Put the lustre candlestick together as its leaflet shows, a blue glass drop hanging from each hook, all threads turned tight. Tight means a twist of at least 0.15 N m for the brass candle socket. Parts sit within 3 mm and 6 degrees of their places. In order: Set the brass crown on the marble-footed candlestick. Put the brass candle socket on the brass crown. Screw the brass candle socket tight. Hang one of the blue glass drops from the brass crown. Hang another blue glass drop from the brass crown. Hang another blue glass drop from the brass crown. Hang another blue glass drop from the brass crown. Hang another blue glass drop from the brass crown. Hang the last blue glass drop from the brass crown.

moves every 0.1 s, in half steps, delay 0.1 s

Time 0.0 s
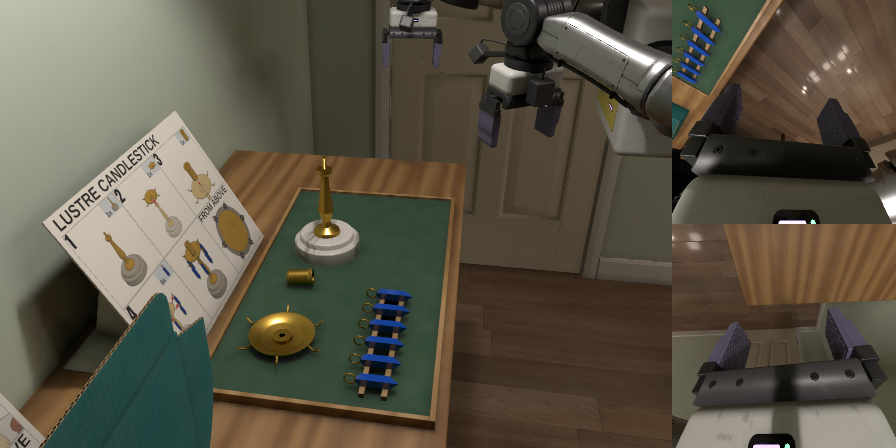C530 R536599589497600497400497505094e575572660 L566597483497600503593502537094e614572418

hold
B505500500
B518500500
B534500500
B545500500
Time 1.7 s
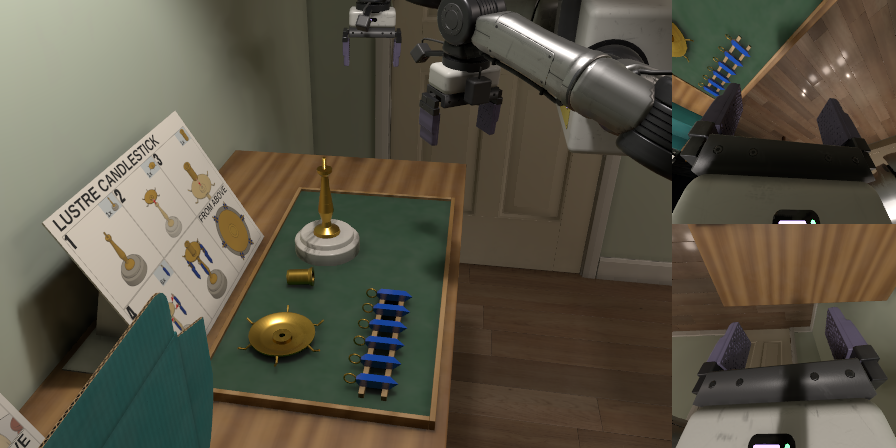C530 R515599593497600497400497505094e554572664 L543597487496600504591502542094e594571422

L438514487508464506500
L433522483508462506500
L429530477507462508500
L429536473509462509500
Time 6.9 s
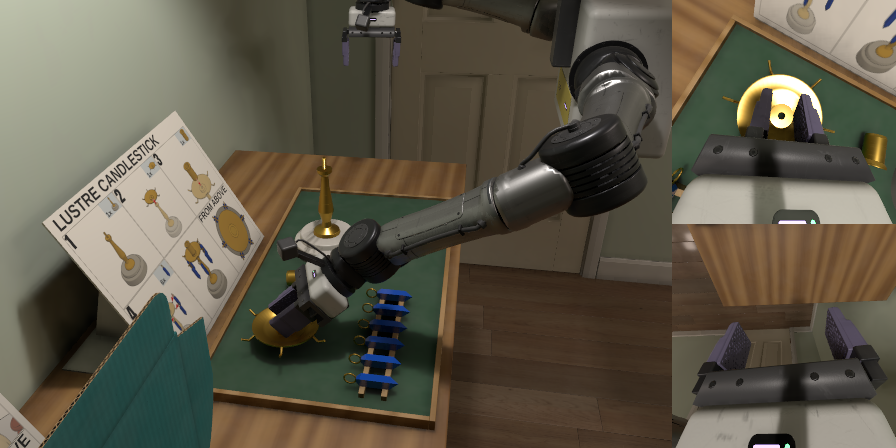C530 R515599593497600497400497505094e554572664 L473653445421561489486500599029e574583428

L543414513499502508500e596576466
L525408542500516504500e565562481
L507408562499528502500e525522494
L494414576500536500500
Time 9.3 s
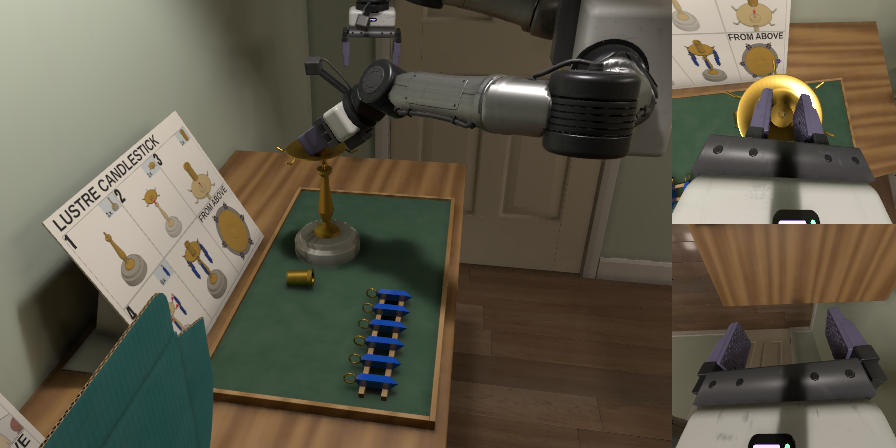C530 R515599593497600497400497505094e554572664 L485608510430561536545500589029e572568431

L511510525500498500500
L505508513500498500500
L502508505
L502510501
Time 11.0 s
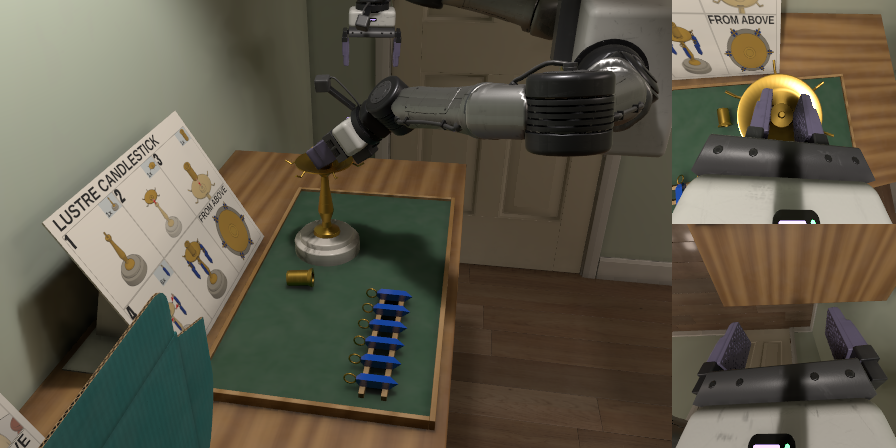C530 R515599593497600497400497505094e554572665 L488617514429561534544501590029e567568434

L498504499501498498513
hold
hold
L500504500500500500500
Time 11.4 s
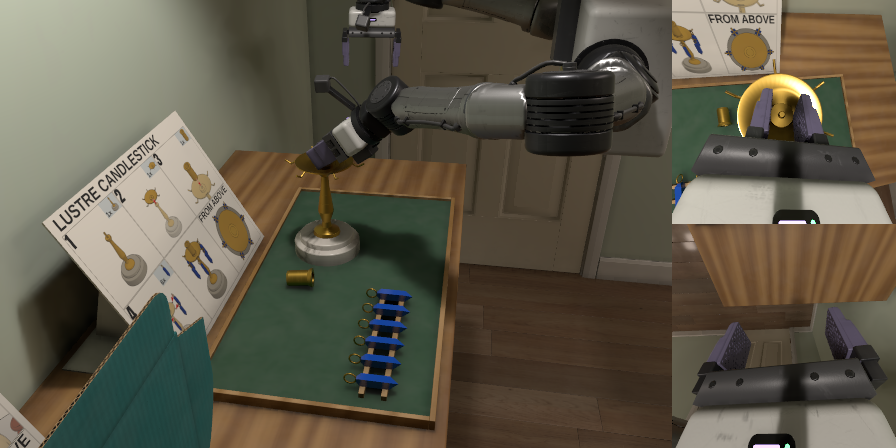C530 R515599593497600497400497505094e554572665 L488617514429561534543500590029e566568434

hold
hold
hold
hold
L502484501
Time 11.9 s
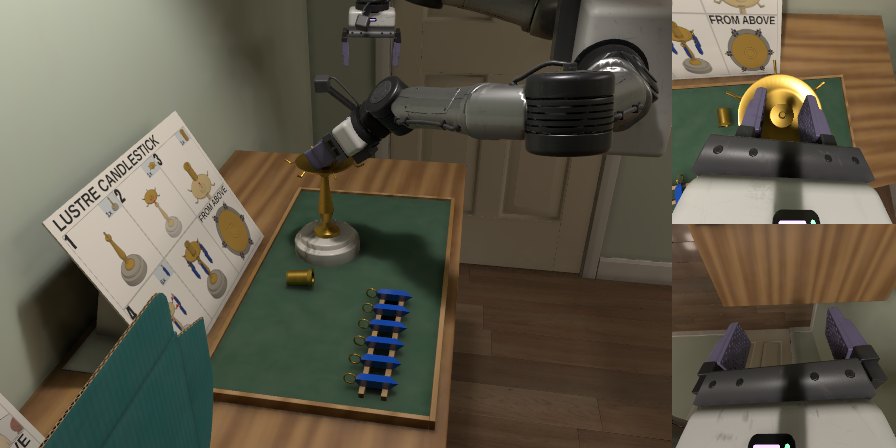C530 R515599593497600497400497505094e554572665 L487617514428561534543500590041e567568434

L501464498499502497500
L505456489496514494500
L509464475492526488518
L512468468491532485500
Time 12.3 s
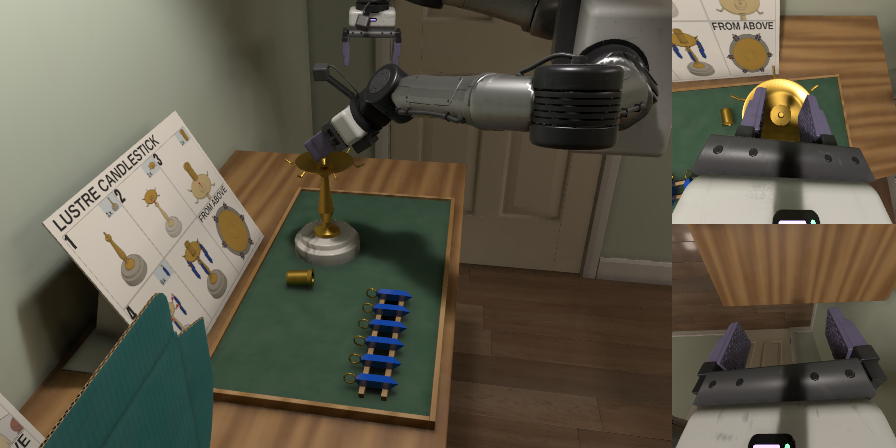C530 R515599593497600497400497505094e554572665 L488611514431563536547500588042e569566433

L512470468491534487500
L513476471489536486500
L514482469489538486500
L514484469488538488500
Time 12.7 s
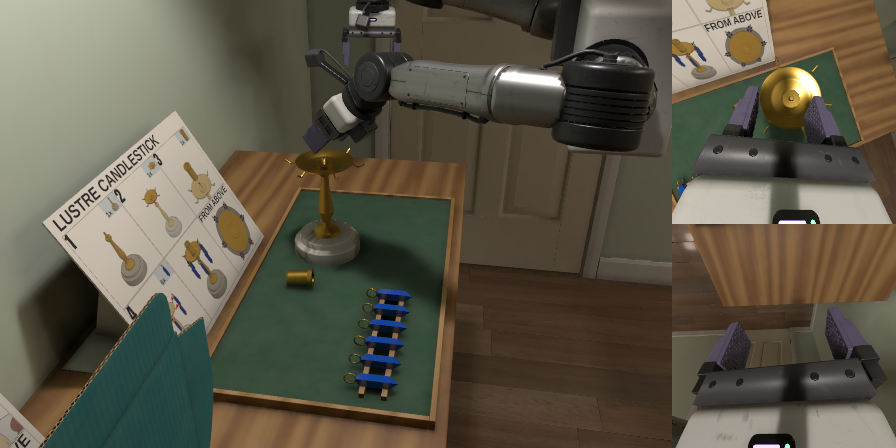C530 R515599593497600497400497505094e554572665 L491605507448572546567501575060e575565431

L513486471487536490500
L511492470487536490500
L509496469486536492500
L509500469484536491500e489500506
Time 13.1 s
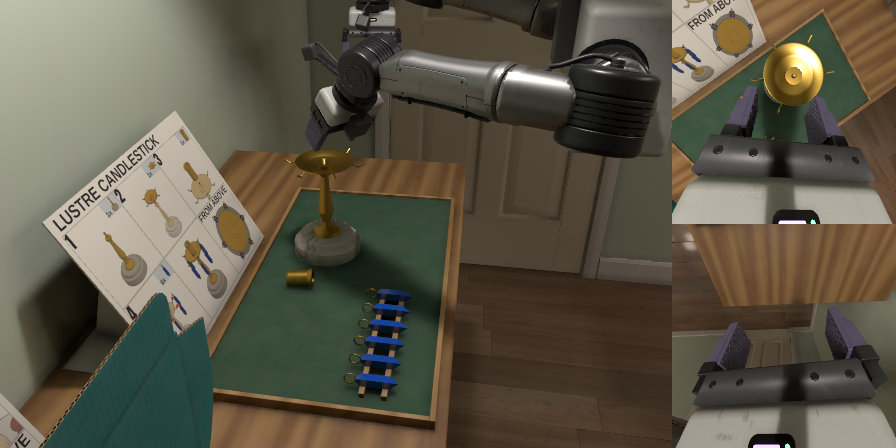C530 R515599593497600497400497505094e554572665 L493602500467580550584500554060e575566430

L509502469484536493500
L509506469483536494500
L509508471485536495500
L506512472485536495500
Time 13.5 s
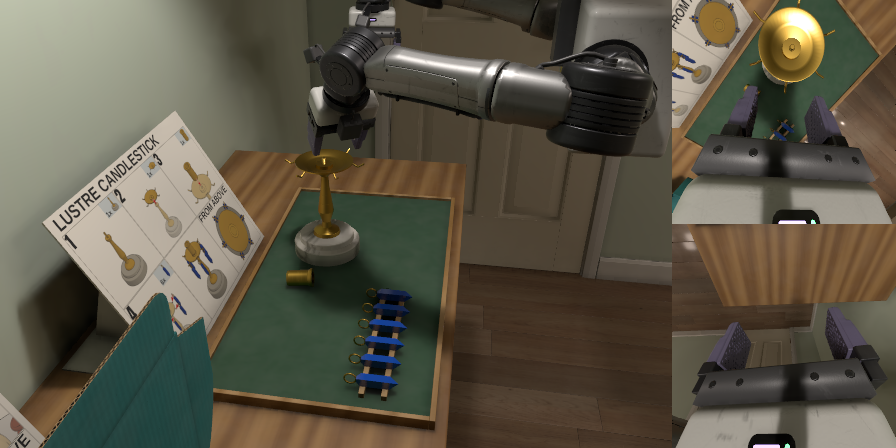C530 R515599593497600497400497505094e554572664 L495602493485587547595500530060e573566431

L506516472484536497500
L505518474483536499500
L503520475485536500500
L503522475485536500500
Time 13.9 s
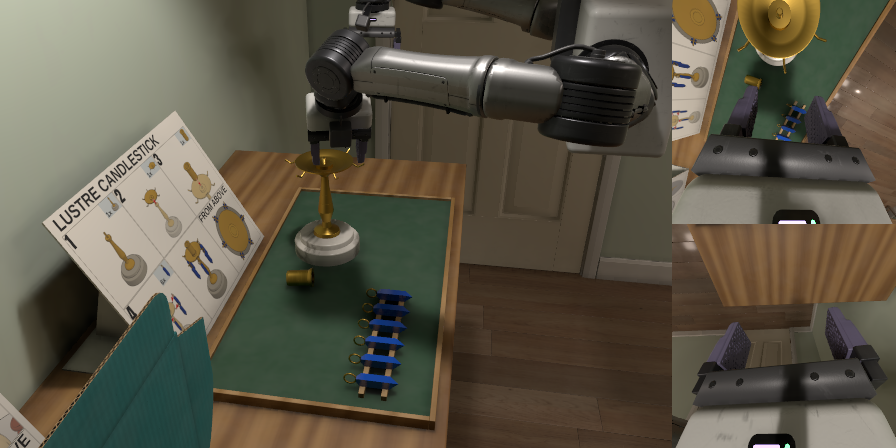C530 R515599593497600497400497505094e554572664 L497605488498592539600500503060e571564433

L500524476484536502500
L499526478484536502500
L498530479485536504500
L497532481487536505500
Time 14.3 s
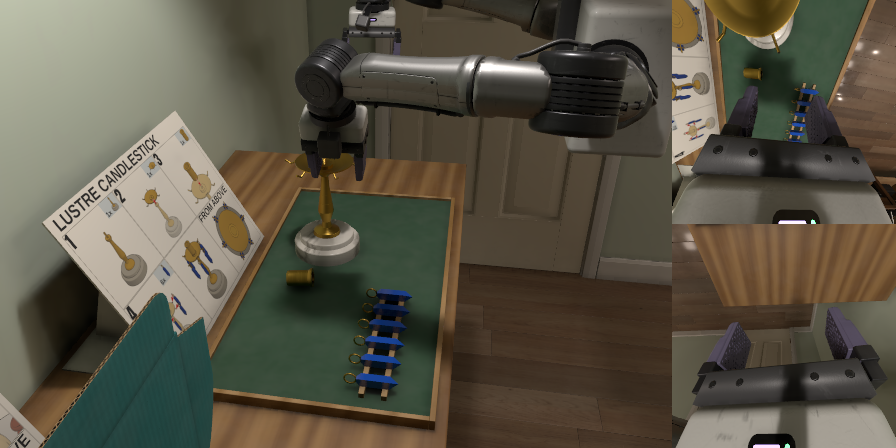C530 R515599593497600497400497505094e554572664 L497609483506595529598500480060e568563435

L497532483487536505500
L494534484487536505500
L492536488488538508500e487510505
L492538490488538508500
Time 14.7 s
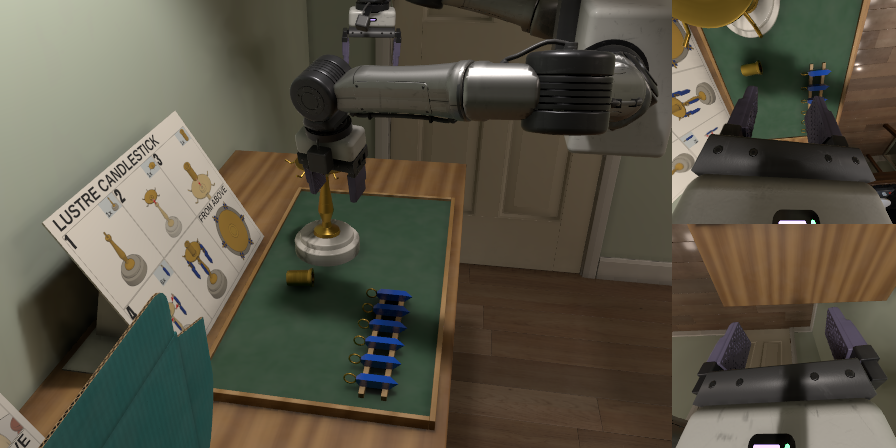C530 R515599593497600497400497505094e554572664 L496617479509598516587500451060e565563437

L491540491490536508500
L487540494490536508500
L486542496491536509500
L485542500491538509500
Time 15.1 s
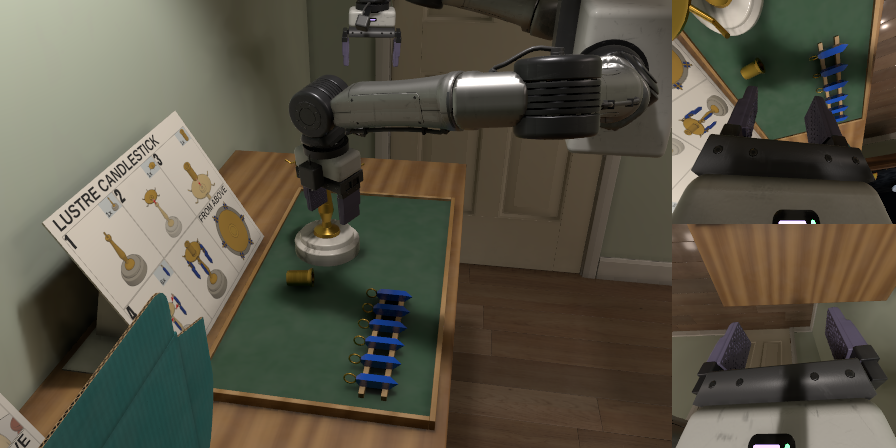C530 R515599593497600497400497505094e554572664 L494626477506600506571500429060e563565438

L483544503493538510500
L480544506493538510500
L479546508495536511500e480500515
L477544512495536511500e478492521
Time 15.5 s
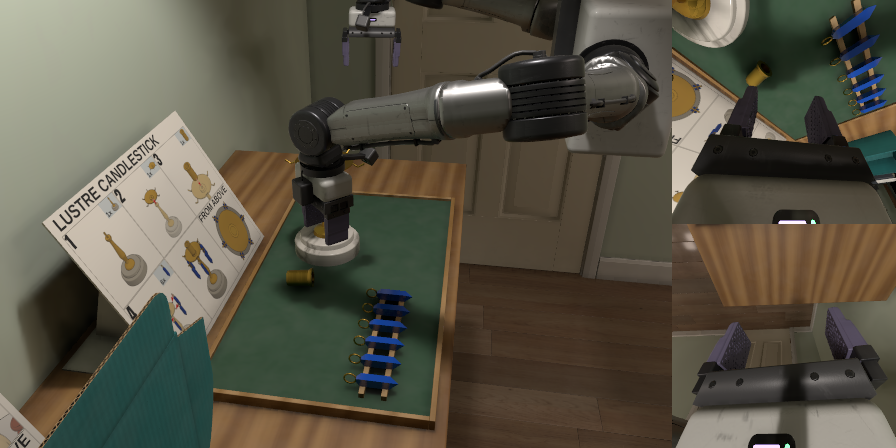C530 R515599593497600497400497505094e554572664 L490635477500600499548500412060e559566440

L476546515497538512500e473490525
L474546519498538510500e471496526
L472546523498538510500e469496530
L474540523498534510500e471494531
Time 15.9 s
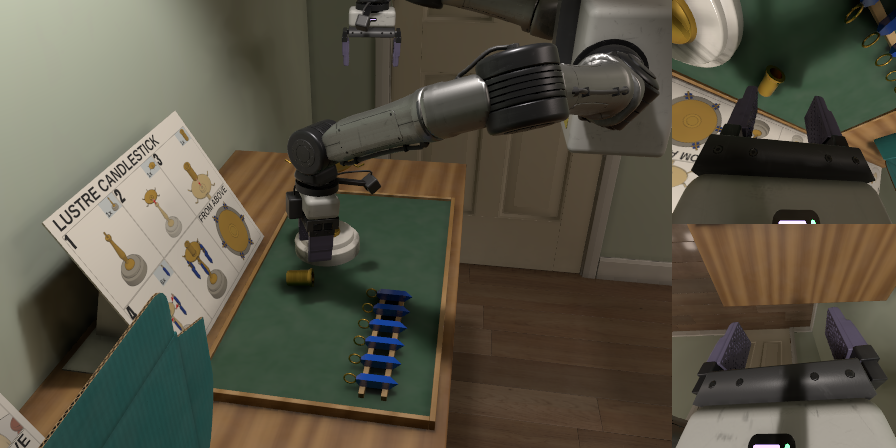C530 R515599593497600497400497505094e554572664 L485645480492600498523500403060e554565445

L478532521499528508500e473504525
L485518513500516504500e485504513
hold
hold
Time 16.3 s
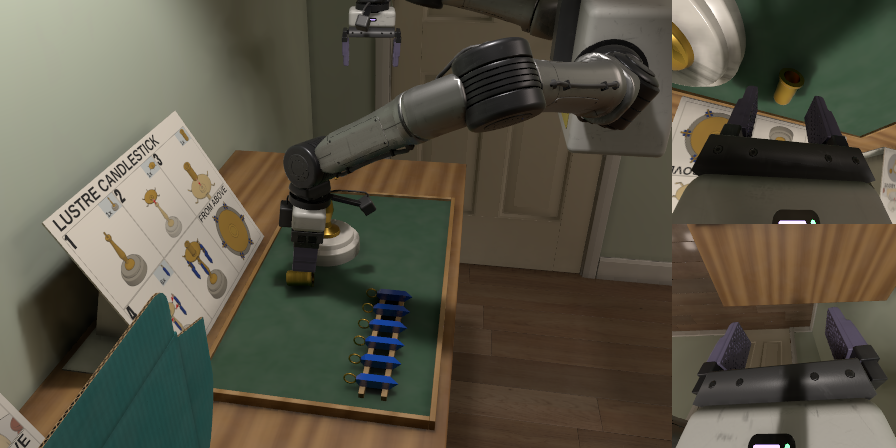C530 R515599593497600497400497505094e554572664 L481652485486599499503500400060e548565450

hold
hold
L491516496500508500486e491502509
L482534492500516500500e480506520
L483544494500516500500
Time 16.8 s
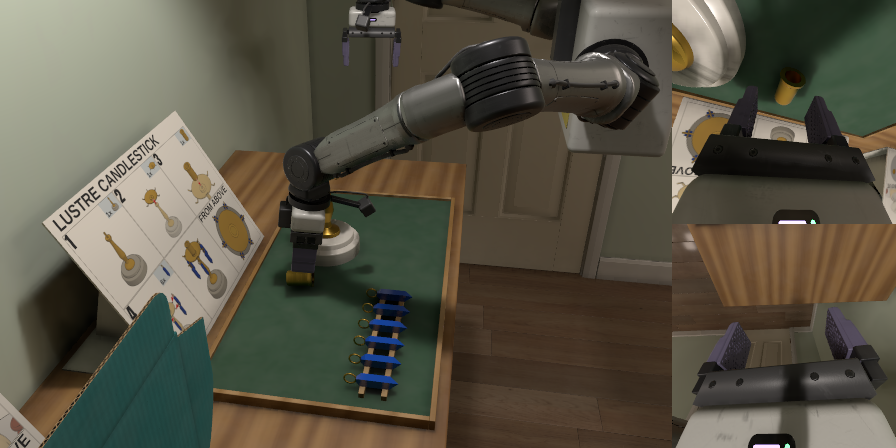C530 R515599593497600497400497505094e554572665 L480653484486599500500500400060e548565451

L490544498500512500500
L496536498500510500500
L498524499
hold
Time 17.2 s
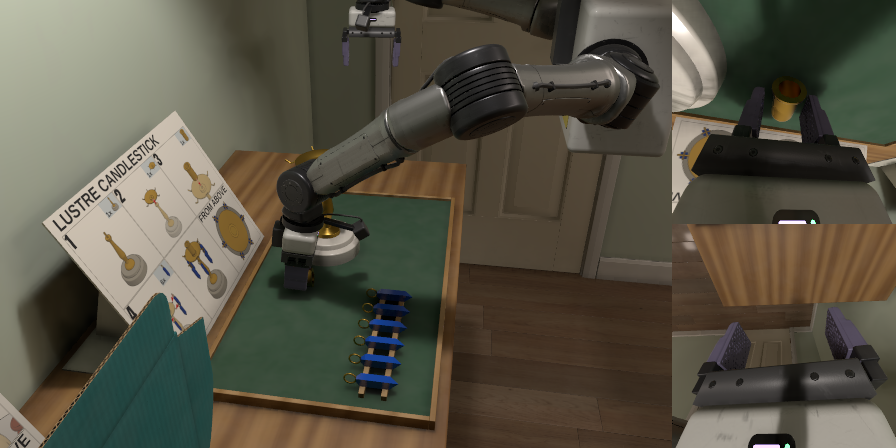C530 R515599593497600497400497505094e554572665 L477661483486599501491500400046e544569454

L500504500
hold
L501500498500500500460
L500498500500500500460
L500498500500500500460
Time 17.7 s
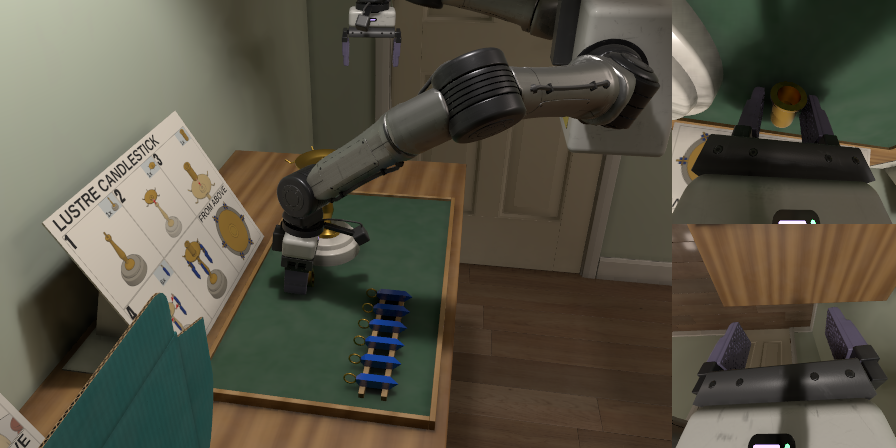C530 R515599593497600497400497505094e554572665 L477663483486599501490500401046e543570454

L500500500
hold
L500500500500500500461
hold
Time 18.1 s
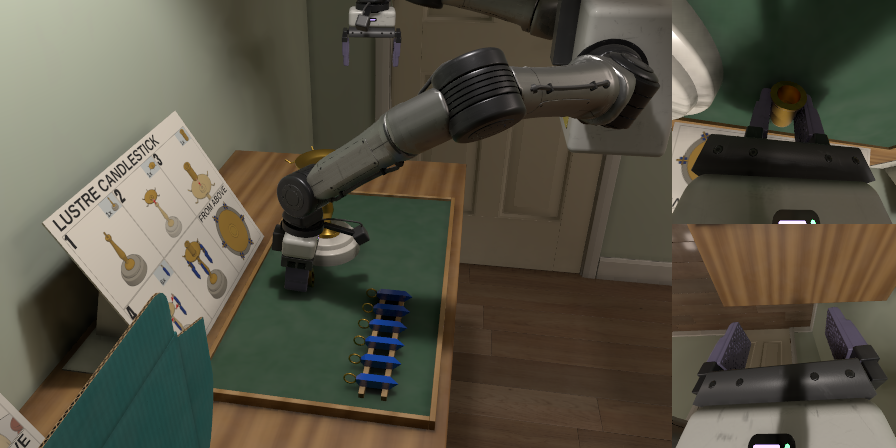C530 R515599593497600497400497505094e554572665 L477663483486599501490500401030e543570454

hold
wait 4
L500476500
L501452498
L508442493500492496500
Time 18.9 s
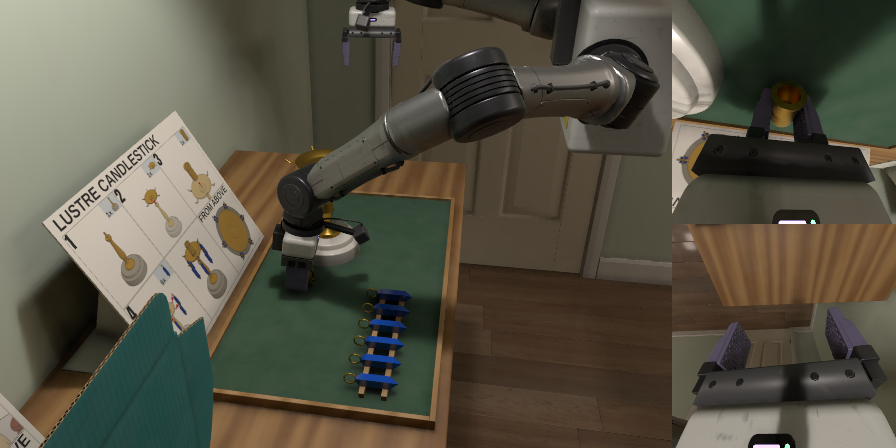C530 R515599593497600497400497505094e554572665 L477662483486599501490500401028e544569454

L517444486500484489500
L525436483500474485500
L529428484499468482500
L526428490500466480500
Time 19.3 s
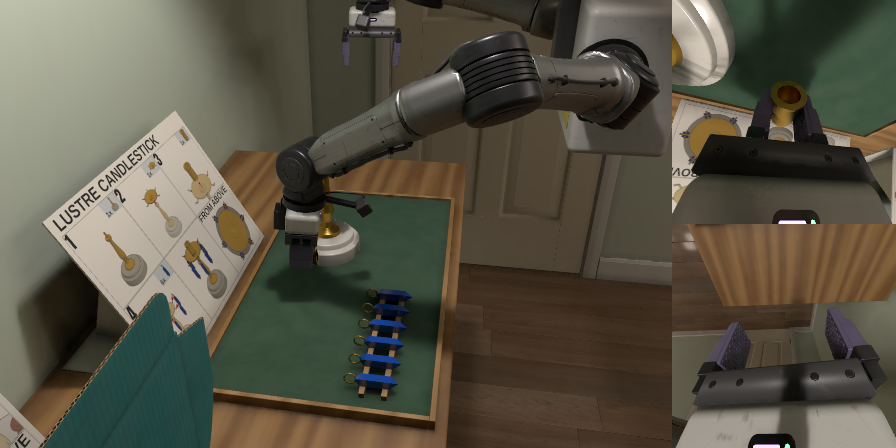C530 R515599593497600497400497505094e554572665 L481649481492600500500500400028e549563451

L522434495503466479500
L517440501505466480500
L513444506505466480500
L511450509506466481500
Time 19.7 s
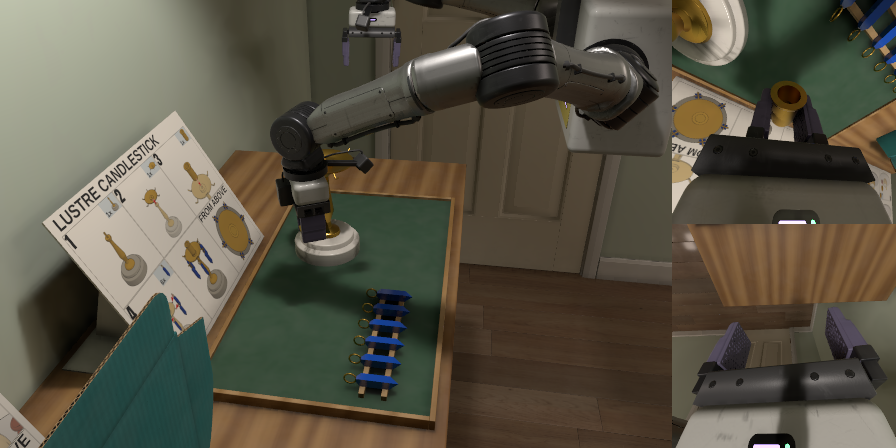C530 R515599593497600497400497505094e554572665 L486635480506600502525500403028e552557450

L509452513509466480500
L508456517509466480500
L504458520510466483500
L503464523512466483500
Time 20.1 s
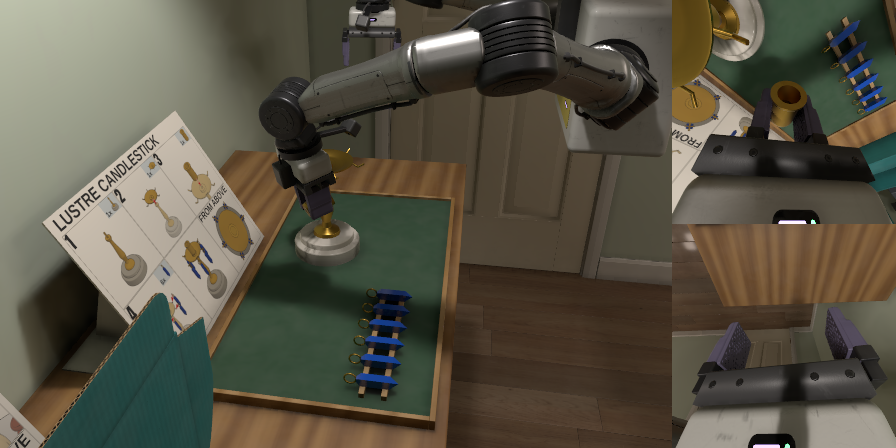C530 R515599593497600497400497505094e554572665 L488625482519598511549500413028e552553452

L503466523512466483500
L502468525512466483500
L499470526515466485500
L498472528517466486500
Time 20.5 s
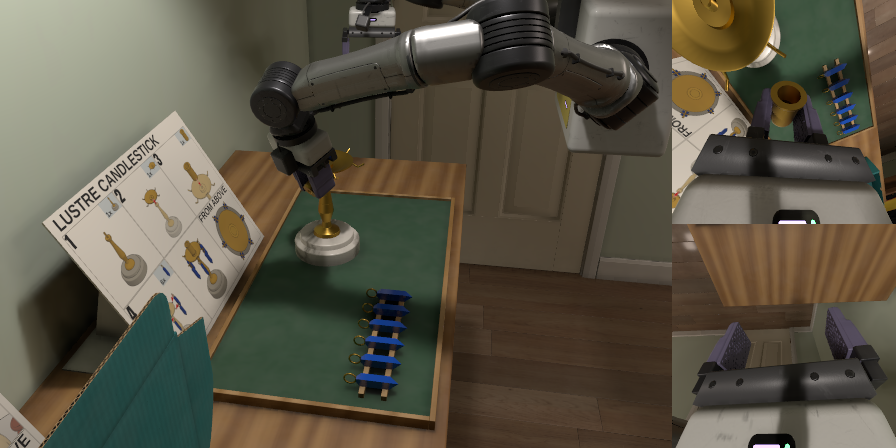C530 R515599593497600497400497505094e554572665 L488617487526593524569500428028e552552453

L498474530516468488500
L497476531516468488500
L495478531518466488500
L496480529519466491500
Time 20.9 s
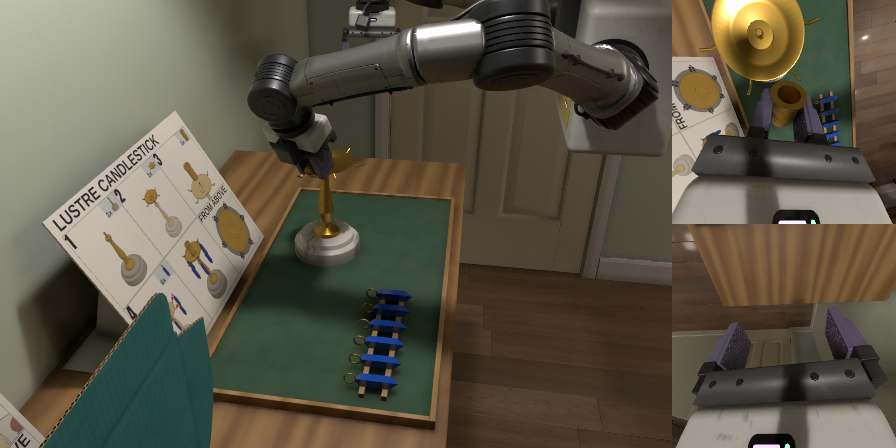C530 R515599593497600497400497505094e554572665 L488612494527587542584500446028e552553452

L496482529519468491500
L495484531521468492500
L495486531522468495500
L496488529522466495500
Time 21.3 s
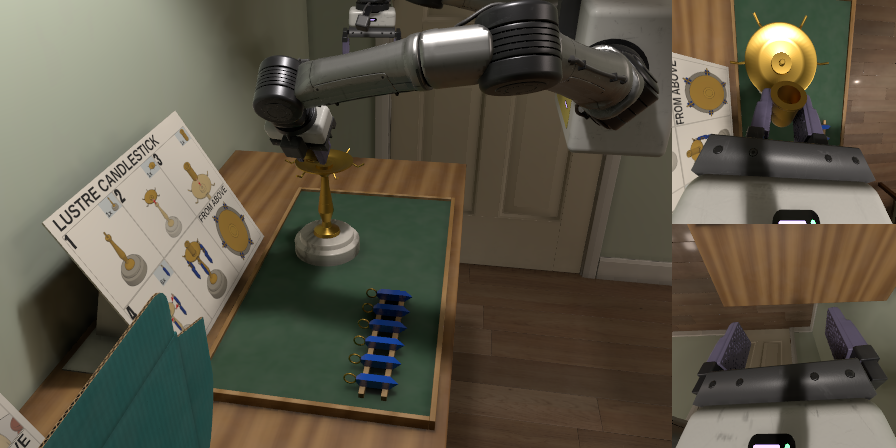C530 R515599593497600497400497505094e554572665 L487608500520578560595500469028e554554450

L496488529521468496500
L494490528523468497500
L494492528524468500500
L497496525524468500500
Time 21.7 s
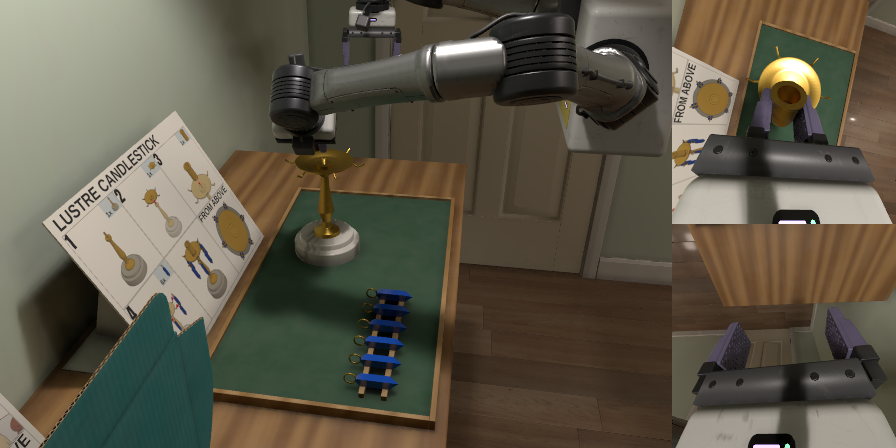C530 R515599593497600497400497505094e554572665 L486606507506566575600500492028e558557445

L498496523523468502500
L499500522525468503500
L500500520526470505500
L503504517525470507500
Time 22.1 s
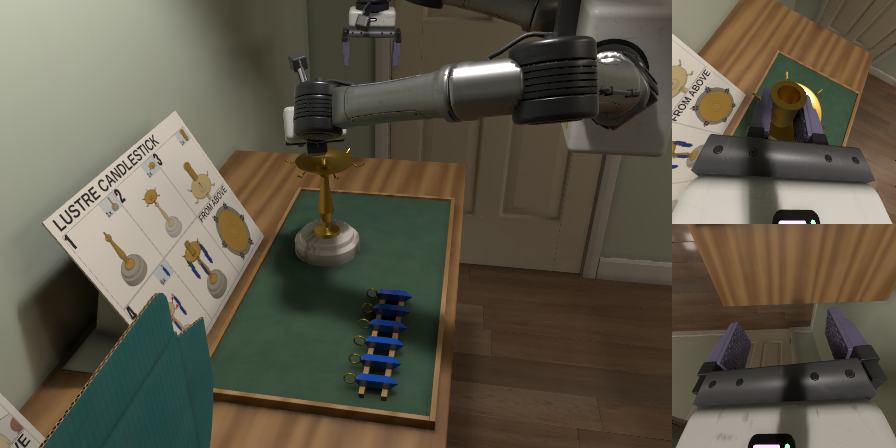C530 R515599593497600497400497505094e554572665 L485605512486552584599500516028e563562439

L507508514525470509500
L510512511525472509500
L512514508526474510500
L514514502524478511500
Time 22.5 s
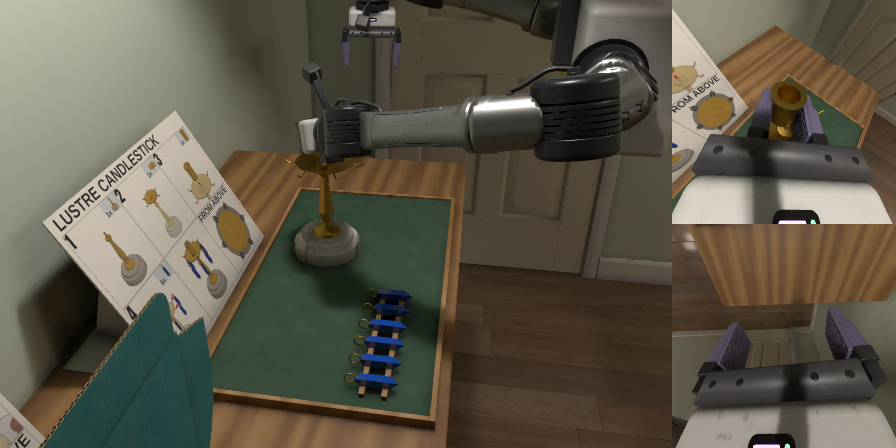C530 R515599593497600497400497505094e554572665 L486607515465535587593500537028e569571432

L517514497517482510500
L511508496510490507500
L503504497504496502500
hold
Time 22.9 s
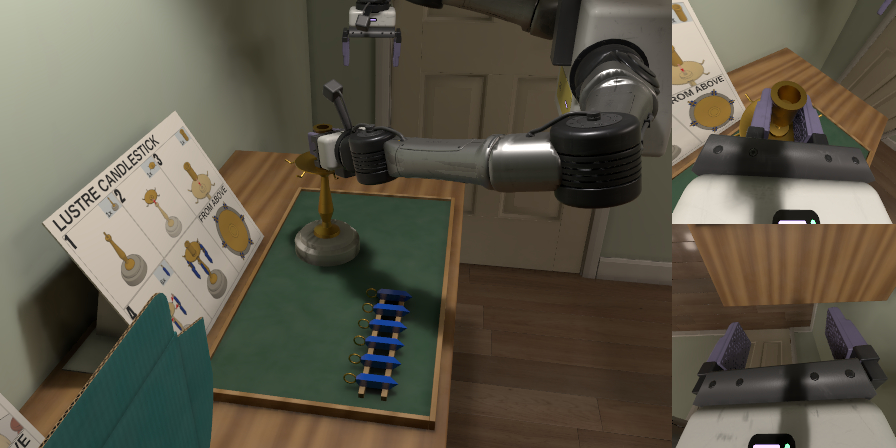C530 R515599593497600497400497505094e554572665 L489610515452521585587501549028e575581427

hold
L500504500
L500508500
L498512499
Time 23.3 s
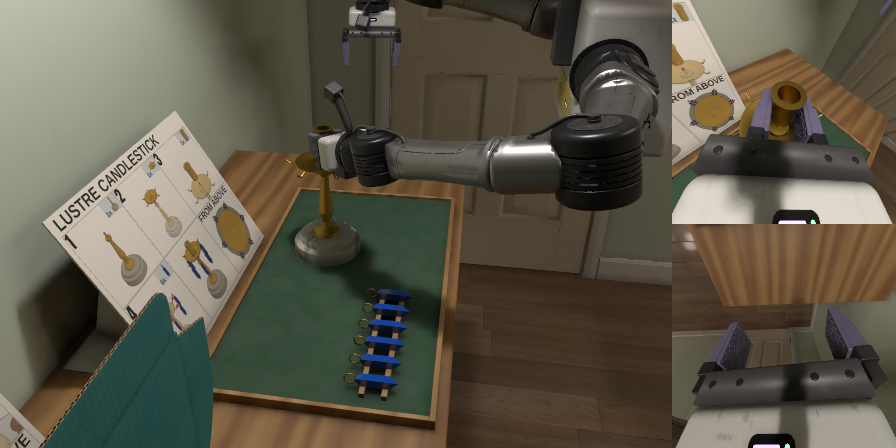C530 R515599593497600497400497505094e554572665 L489610515452521585587500549028e575582427

L498512499e494498504
L500512500e494496504
L500510500e497494503
L500512500
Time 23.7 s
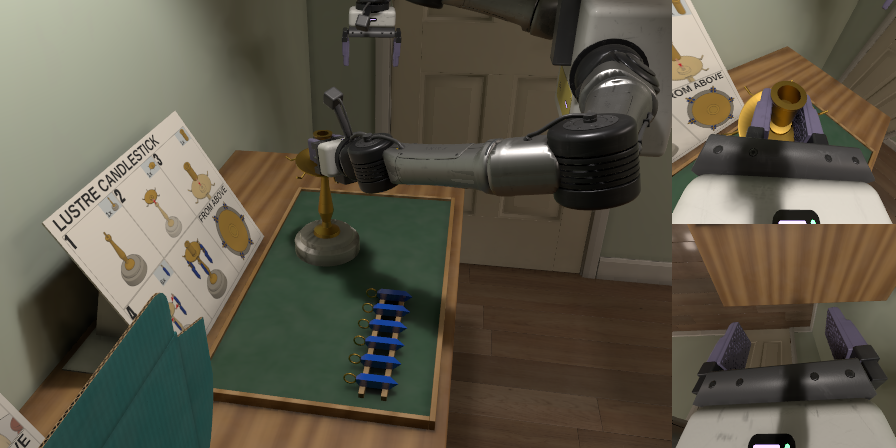C530 R515599593497600497400497505094e554572665 L489613515452521585587500549028e574581428

L500512500
hold
hold
L500506500503500499522
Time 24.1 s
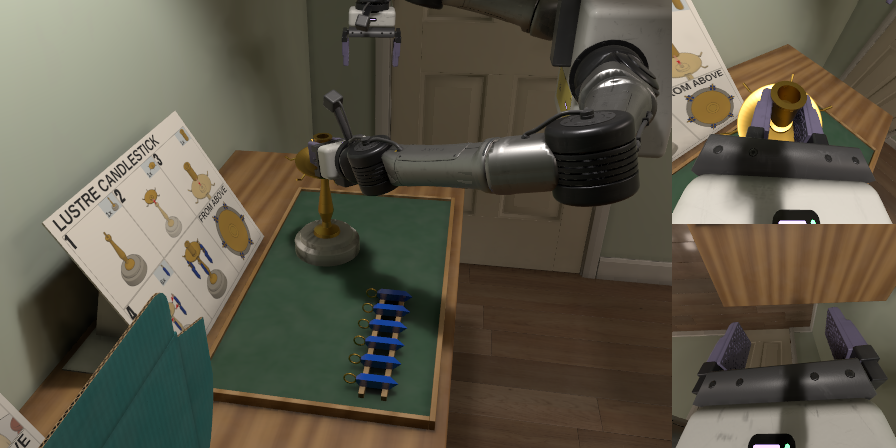C530 R515599593497600497400497505094e554572664 L489614515452522585587501549028e573581428

hold
L500506500502500501500
hold
hold
hold
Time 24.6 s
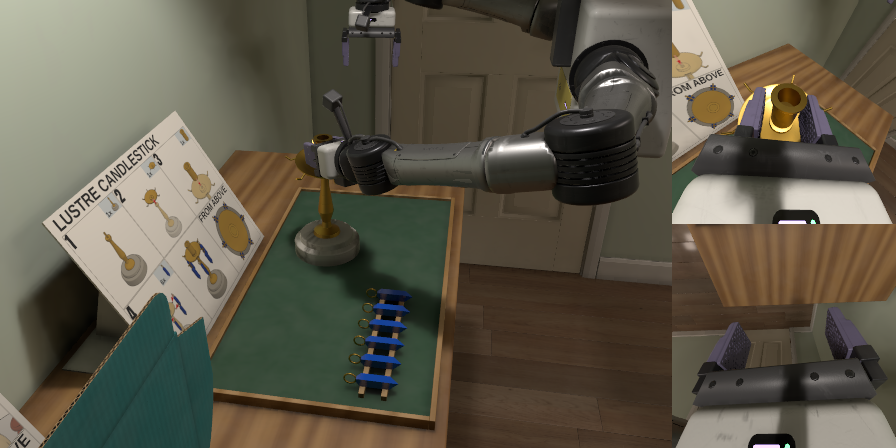C530 R515599593497600497400497505094e554572664 L489614515452523585587501549048e573580428

hold
hold
L504498502497504497500
L504490502486506492500
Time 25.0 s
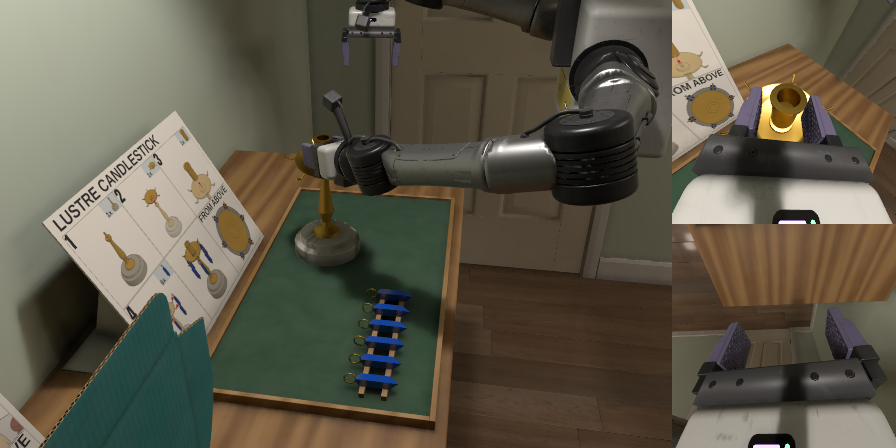C530 R515599593497600497400497505094e554572664 L489614515452523585587501549050e573580428

L502486501477506488500
L501490498471502482500
L501496498467500481500
L501498498464500482500
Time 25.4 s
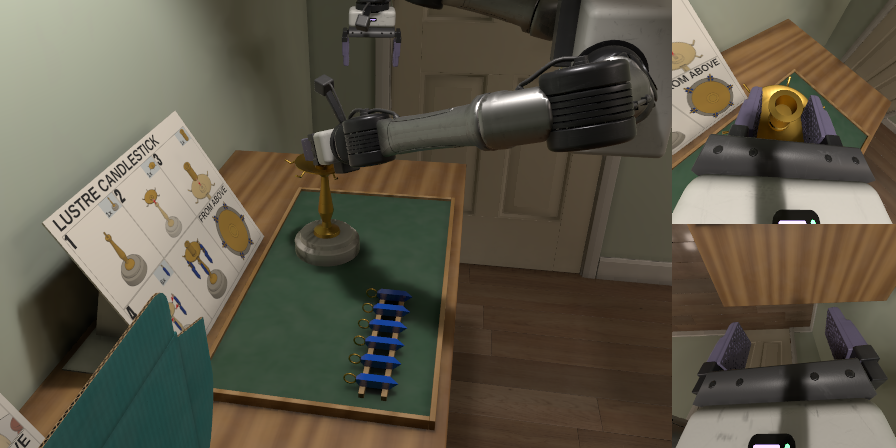C530 R515599593497600497400497505094e554572664 L489612515457539581589500546050e571566432

L501500498464500482500
L501500498464500482500
L501502498464498482500
L501500498464498482500
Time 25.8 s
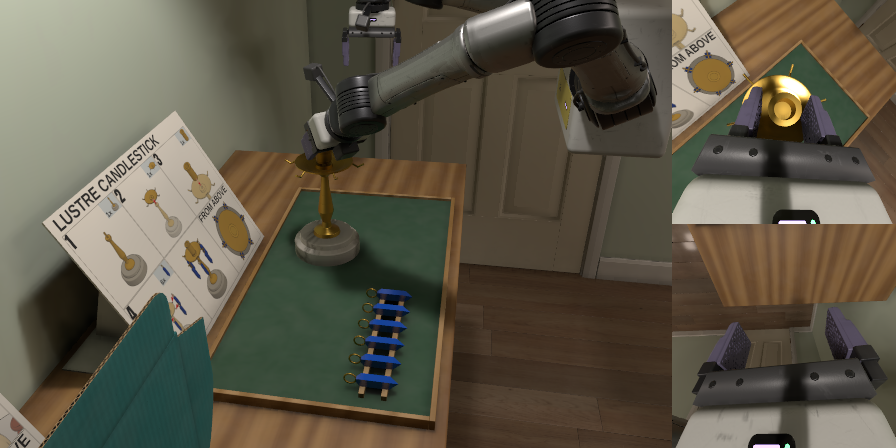C530 R515599593497600497400497505094e554572664 L489612515465567566588500547050e567543446

L501502498464500482500
L501502498464500482500e480440588
L501504498465498480500e481460572
L503504499465498480500e481482546
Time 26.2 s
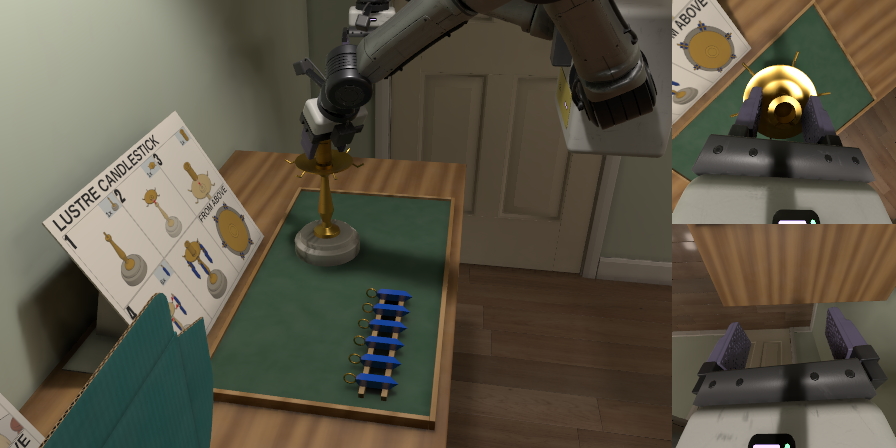C530 R515599593497600497400497505094e554572664 L490612514475585546588500547050e563527465

L501504498464498482500e480500524
L502502496464498482500e476510514
L500502496464498482500e473516512
L500502496465498480500e470520513
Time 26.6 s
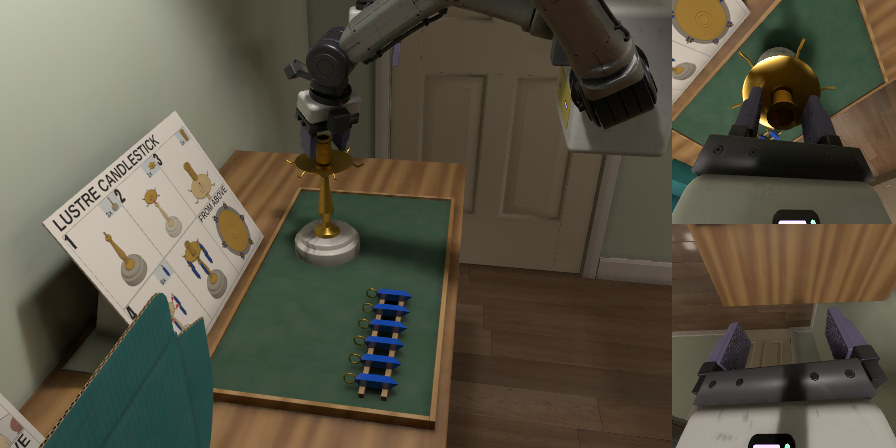C530 R515599593497600497400497505094e554572664 L490613514488597522587500549050e559525472

L501504498469498482500e470522513
L501502498473498486500e474520510
L501502498484500493500
hold
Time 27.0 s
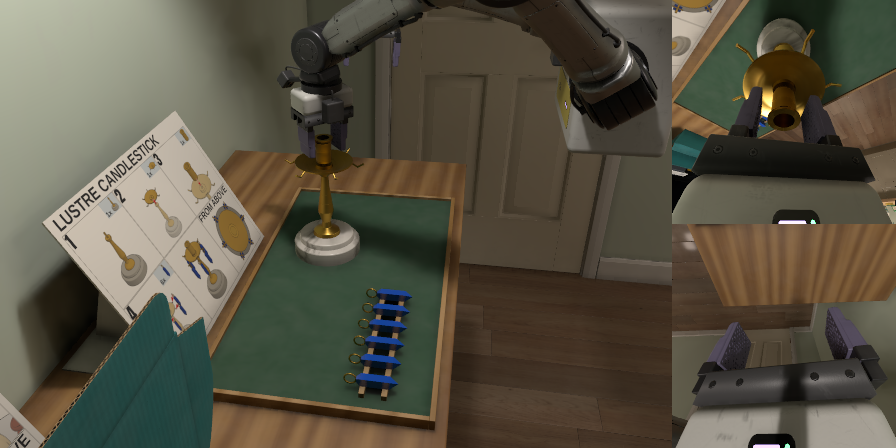C530 R515599593497600497400497505094e554572664 L490613513499600501587500550050e553529474

hold
L500500500500462500494e497514483
L499500502500424500500e494526469
L500500500500408500500e494532464
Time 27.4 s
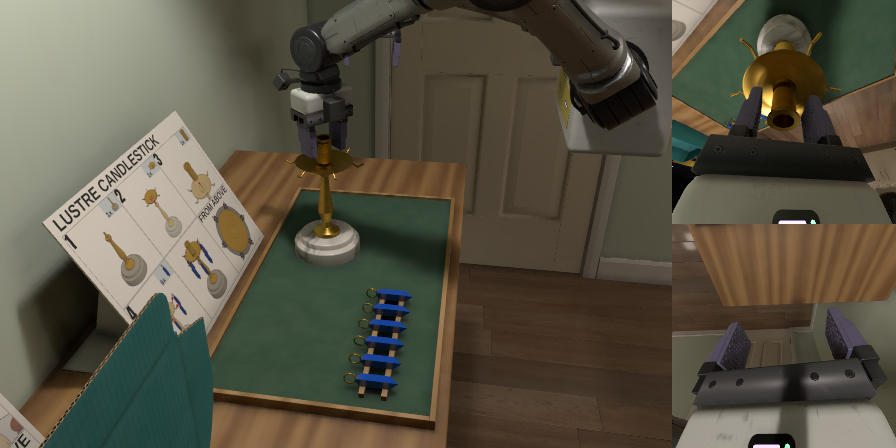C530 R515599593497600497400497505094e554572664 L490613513500600500576500564050e552531474

L500500500500408500500e495534467
L500500500502408501500e493536466
L500502500502408501500e493540466
L500500500500408500500e496524479
